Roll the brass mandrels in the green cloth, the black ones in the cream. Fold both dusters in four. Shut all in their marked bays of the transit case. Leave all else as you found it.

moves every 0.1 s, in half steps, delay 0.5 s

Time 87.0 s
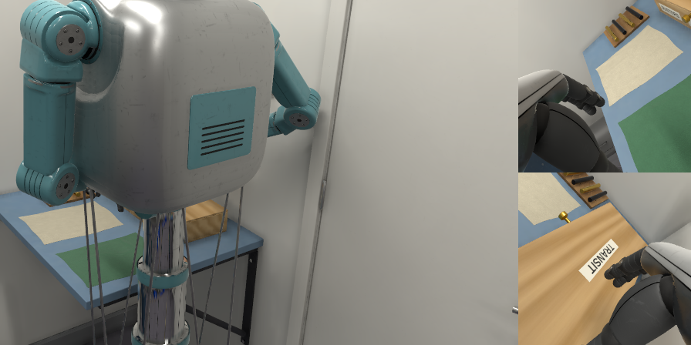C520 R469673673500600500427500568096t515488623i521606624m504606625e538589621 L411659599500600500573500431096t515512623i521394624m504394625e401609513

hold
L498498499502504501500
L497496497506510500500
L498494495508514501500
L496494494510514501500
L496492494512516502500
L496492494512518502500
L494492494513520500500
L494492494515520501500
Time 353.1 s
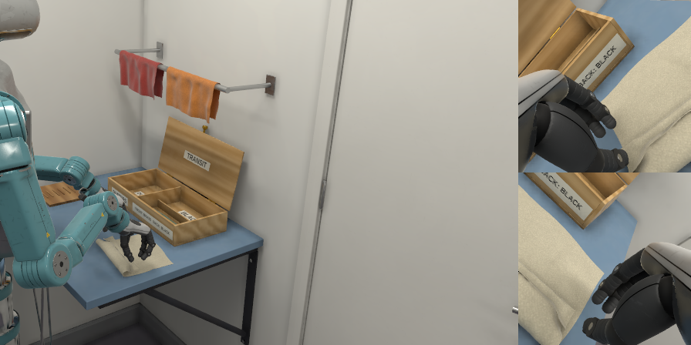C520 R431700597504600504575494566017t515531624i521563625m504563625e398657507 L403701641500600499415500447031t515476624i521430626m504430625e312653650

R495504454509488493500 L509500474
R494504456511488493500 L509500475
R493508459511490493500 L509500475
R492508461509490493500 L511502476
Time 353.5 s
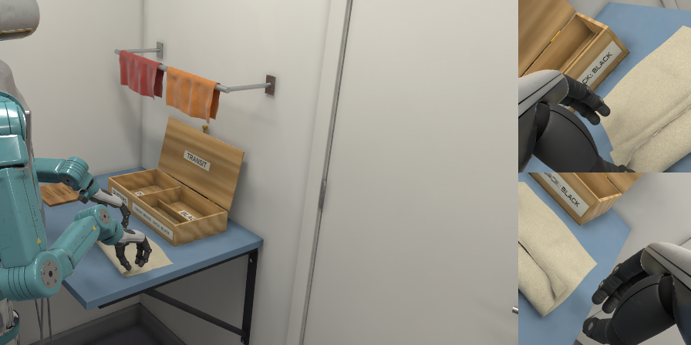C520 R430701587510599511569485571017t515531624i521563625m504563625e397654492 L404699635500600500417500444069t515495624i521411626m504411625e314655646

R494510462509490493500 L510502478
R494510464508490494500 L510504478
R493512466508490494500 L510504478
R494512468508490494500 L509504480
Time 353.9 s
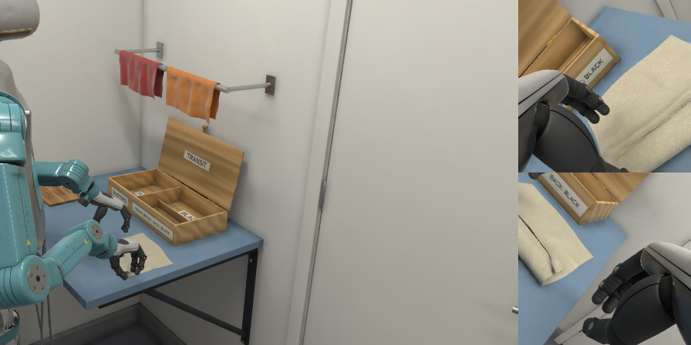C520 R429701577514597519561477576017t515531624i521563625m504563625e396648478 L405699629500600500418500443072t515497624i521410626m504410625e317657642

R494510470508490494500 L510504482500498500500
R493510472506492496500 L510504484
R493510476506494496500 L510504484
R494508481506494496500 L508504488
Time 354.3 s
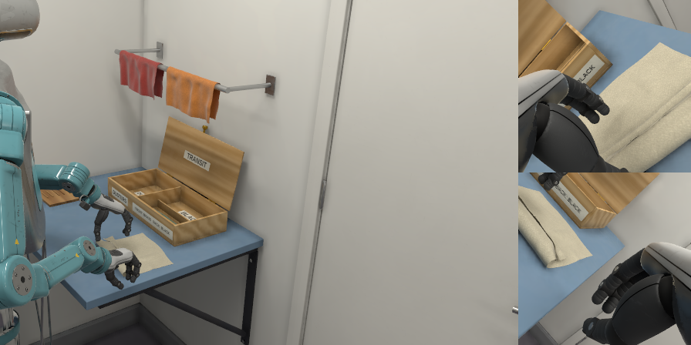C520 R428703569517595527554468578017t515531624i521563625m504563625e393643469 L408699625500600500418500443072t515497624i521410626m504410625e319658639

R496506488 L505504493
R499502496
L500500500
hold
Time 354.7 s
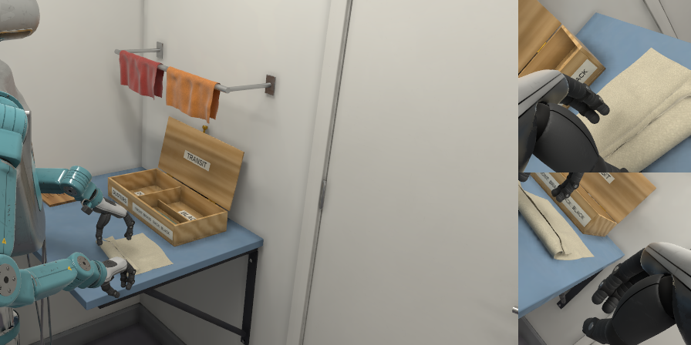C520 R427705563519592533547462580017t515531624i521563625m504563625e388640464 L410700621500600500418500442072t515497624i521410626m504410625e322659635

Lt500497500i500501500m500503500
L503500503499500502500t500491500i500507500m500508500
L507502505495500507500t500488500i500510500m500512500
L509504505493500508500t500489500i500510500m500510500
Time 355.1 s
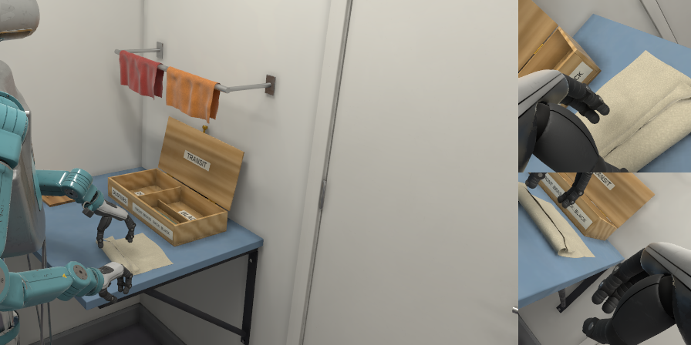C520 R426707560520591536544459580017t515531624i521563625m504563625e384640463 L411701619500600500418500442072t515497624i521410626m504410625e323659634

L509506505492500510500t500496500i500504500m500505500
L509508505493502513500t500497500i500504500m500503500
L511508504492500512500
L509512503492500512500t501489499i500508499m500505499
L507512505491500514500t500499500i500502500m500501500
